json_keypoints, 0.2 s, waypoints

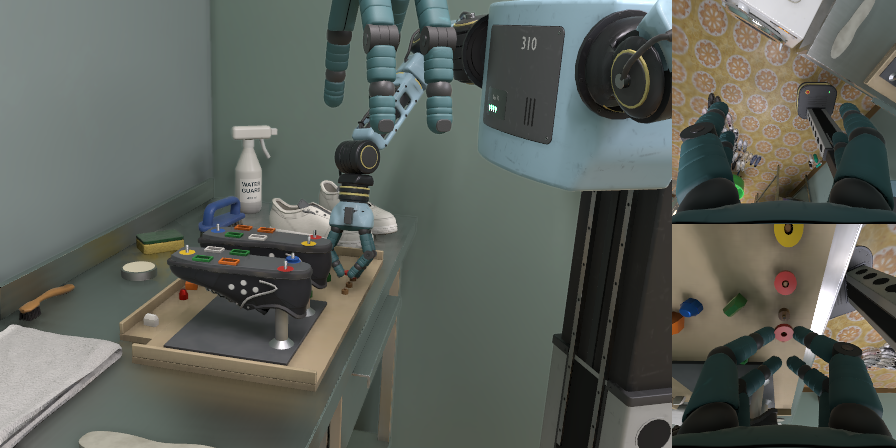R 252 -345 953, 11 25 -96, -91 42 0, 16, tips 19 -16 131, 19 16 131, -19 11 129, -19 -10 129. L 430 388 1362, 0 0 -100, 0 -100 0, 112, tips 19 66 131, 19 -66 131, -19 -66 131, -19 66 131. Base. Camera 574 853 1413, -23 -93 -28, -97 23 3
{"right": {"points": [238.1, -374.4, 1068.2, 268.0, -352.2, 952.7, 235.3, -337.2, 952.7], "thumb": [18.6, -16.0, 130.6], "index": [18.6, 16.2, 131.1], "middle": [-18.6, 10.5, 129.1], "ring": [-18.6, -10.3, 129.1]}, "left": {"points": [429.9, 387.6, 1481.6, 429.8, 321.7, 1361.6, 429.6, 453.4, 1361.6], "thumb": [18.6, 66.1, 131.0], "index": [18.6, -66.1, 131.0], "middle": [-18.6, -66.1, 131.0], "ring": [-18.6, 66.1, 131.0]}, "base": [0.0, 0.0, 0.000]}

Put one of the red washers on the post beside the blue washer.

{"right": {"points": [266.9, -332.3, 1166.3, 283.5, -289.2, 1055.1, 263.6, -286.1, 1055.1], "thumb": [18.6, -12.9, 129.6], "index": [18.6, 11.0, 130.1], "middle": [-18.6, 12.1, 130.1], "ring": [-18.6, -12.5, 130.2]}, "left": {"points": [429.6, 387.9, 1481.5, 429.7, 322.0, 1361.6, 429.5, 453.7, 1361.5]}, "base": [-0.1, -0.1, 0.000]}
